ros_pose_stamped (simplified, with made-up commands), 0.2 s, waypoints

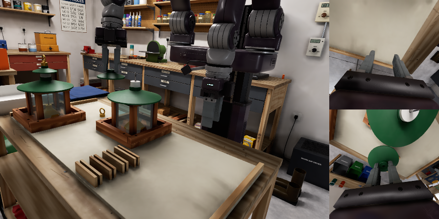R 517 -125 1079, 15 14 -98, -72 69 -1, 25. L 413 201 971, 0 0 -100, -99 -16 0, 52. Base. Camera 936 459 1175, -73 -61 -31, -65 76 7
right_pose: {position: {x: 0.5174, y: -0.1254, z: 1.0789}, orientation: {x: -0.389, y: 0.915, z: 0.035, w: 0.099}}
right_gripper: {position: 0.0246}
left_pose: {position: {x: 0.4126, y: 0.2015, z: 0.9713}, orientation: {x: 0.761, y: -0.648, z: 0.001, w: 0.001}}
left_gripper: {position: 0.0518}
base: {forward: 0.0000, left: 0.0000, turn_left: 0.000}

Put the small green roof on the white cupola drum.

right_pose: {position: {x: 0.4610, y: -0.1338, z: 1.1012}, orientation: {x: -0.381, y: 0.919, z: 0.036, w: 0.094}}
right_gripper: {position: 0.0146}
left_pose: {position: {x: 0.4125, y: 0.2015, z: 0.9715}, orientation: {x: 0.761, y: -0.648, z: 0.001, w: 0.000}}
